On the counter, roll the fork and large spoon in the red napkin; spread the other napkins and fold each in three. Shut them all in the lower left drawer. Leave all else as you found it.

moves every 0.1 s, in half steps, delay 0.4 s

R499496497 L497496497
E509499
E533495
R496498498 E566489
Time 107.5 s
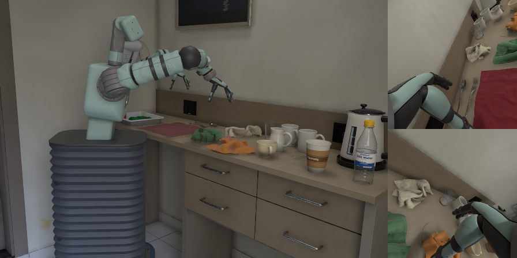C511 R533550688500600500600500509081t513490603i518589604m503590605e496500612 L482544783500600500400500491081t513510603i518411604m503411605e395530806

E599484
L498496499 E622481
E631480
E626480
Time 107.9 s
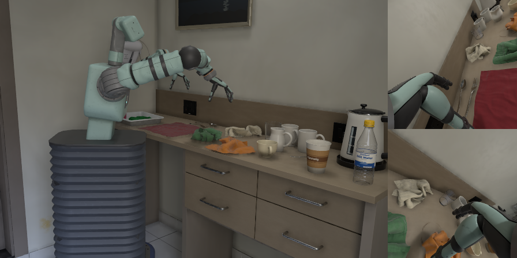C511 R533550688500600500600500509081t513490603i518589604m503590605e496500612 L481544783500600500400500491081t513510603i518411604m503411605e395530806

E605483
E573488
hold
hold
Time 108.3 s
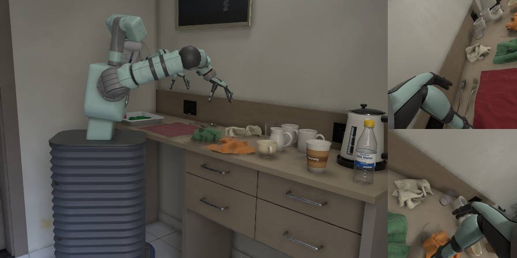C511 R533550688500600500600500509081t513490603i518589604m503590605e496500612 L482544783500600500400500491081t513510603i518411604m503411605e395530806

hold
hold
hold
hold
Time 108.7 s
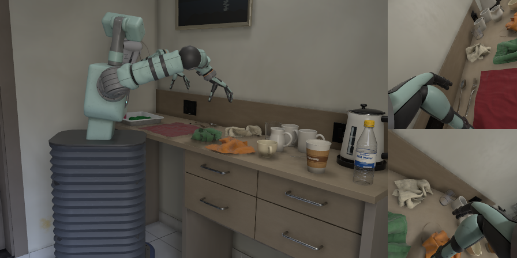C511 R533550688500600500600500509081t513490603i518589604m503590605e496500612 L482544783500600500400500491081t513510603i518411604m503411605e395530806

hold
E495501
E480501
E458501
E432501
E406502
E382503
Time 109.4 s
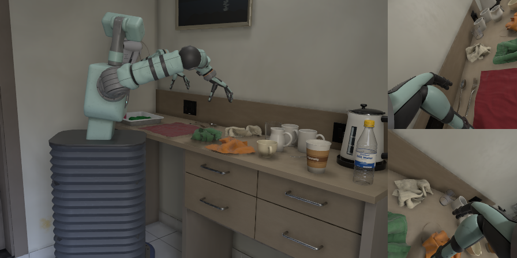C511 R533550688500600500600500509081t513490603i518589604m503590605e496500612 L482544783500600500400500491081t513510603i518411604m503411605e395530806

E362503
E346503
E335504
E328504
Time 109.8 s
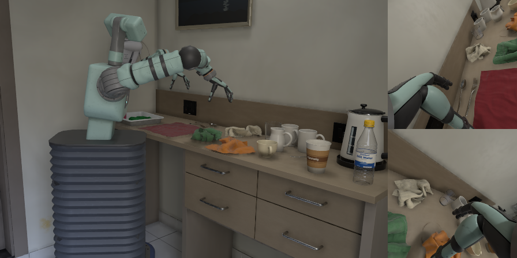C511 R533550688500600500600500509081t513490603i518589604m503590605e496500612 L482544783500600500400500491081t513510603i518411604m503411605e395530806

E327504
E331504
E341503
E355503
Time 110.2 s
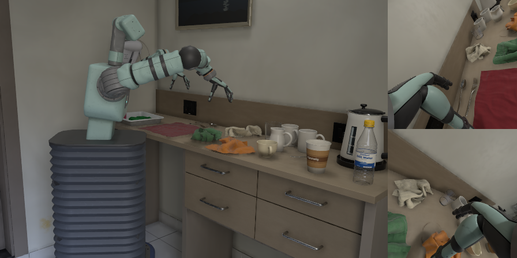C511 R533550688500600500600500509081t513490603i518589604m503590605e496500612 L482544783500600500400500491081t513510603i518411604m503411605e395530806

E373503
E396502
E421502
E449501
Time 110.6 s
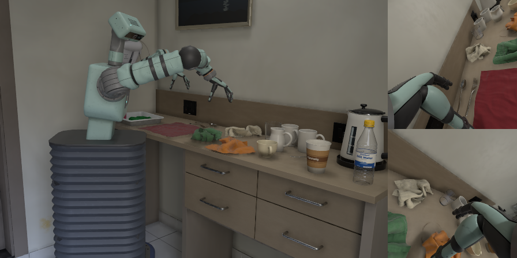C511 R533550688500600500600500509081t513490603i518589604m503590605e496500612 L482544783500600500400500491081t513510603i518411604m503411605e395530806

hold
hold
hold
hold
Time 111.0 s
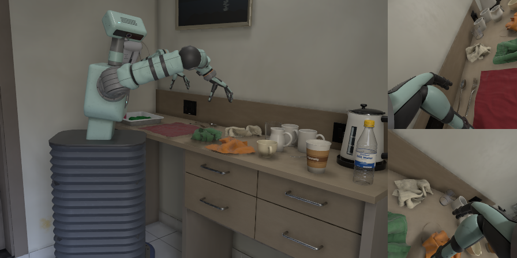C511 R533550688500600500600500509081t513490603i518589604m503590605e496500612 L482544783500600500400500491081t513510603i518411604m503411605e395530806

hold
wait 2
B500499503
B499496511
B498492524
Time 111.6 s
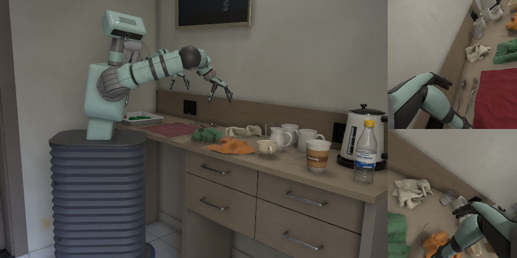C511 R533550688500600500600500509081t513490603i518589604m503590605e496500612 L482544783500600500400500491081t513510603i518411604m503411605e395530806

B497489536
B496485547
B495482556
B495479564
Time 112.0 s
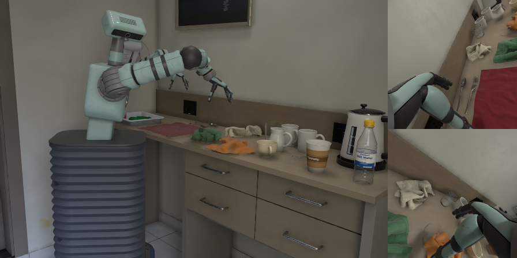C511 R532550691500600500599500512081t513490603i518589604m503590605e496500613 L479544784500600500401500489081t513510603i518411604m503411605e393530805

B495477569
B494476573
B494476574
B494476574
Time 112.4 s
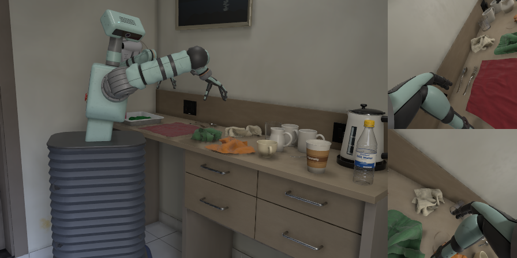C511 R525550706500600500596500529081t513490603i518589604m503590605e504500623 L455544788500600500404500471081t513510603i518411604m503411605e367530792

B495477571
B495479565
B496482558
B496484549
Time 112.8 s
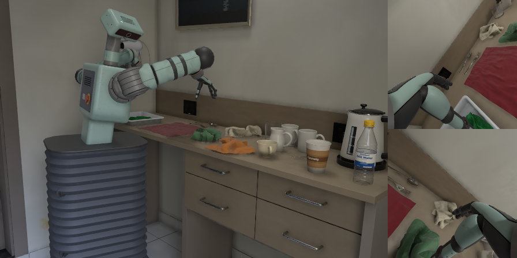C511 R515550720500600500588500548081t513490603i518589604m503590605e510500634 L430544787500600500412500452081t513510603i518411604m503411605e345530777

B497487539
B497491527
B498496515
hold
